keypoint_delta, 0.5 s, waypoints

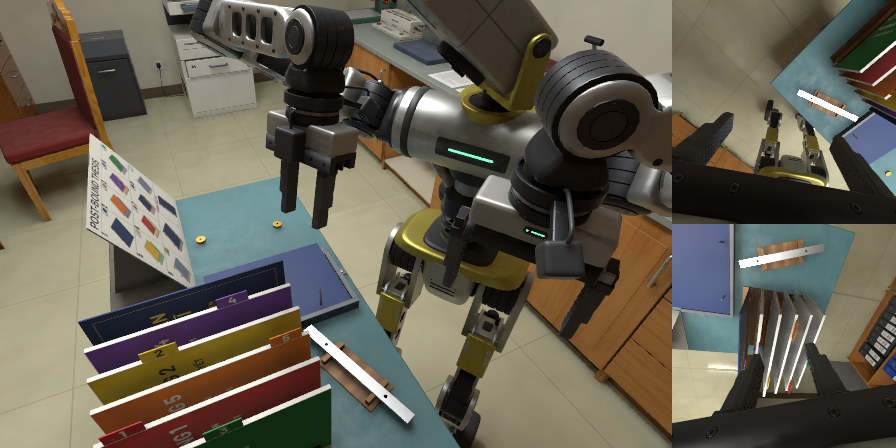R -40 325 418, -11 97 -22, 75 -6 -66, 48. L 180 322 269, 0 100 0, -84 0 54, 110. Base. Camera 755, 0 64 77, 100 -1 0

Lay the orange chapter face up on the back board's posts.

R460570457450459435375426436 L500500500 B500500500
